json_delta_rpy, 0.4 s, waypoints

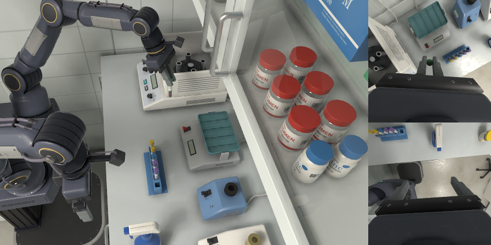R 338 -423 1267, 0 0 -100, 0 -100 0, 110. L 605 -13 1186, 33 -22 -92, -56 -83 0, 15. Camera 464 -747 1929, 16 58 -80, 98 -19 6

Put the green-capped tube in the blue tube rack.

{"right": {"position": {"x": 0.0, "y": -0.3, "z": -0.1}, "rotation": {"roll": 0.0, "pitch": -0.1, "yaw": 0.0}}, "left": {"position": {"x": -45.6, "y": -142.1, "z": -51.6}, "rotation": {"roll": -0.2, "pitch": 0.0, "yaw": -19.9}, "grip": 0.09}}
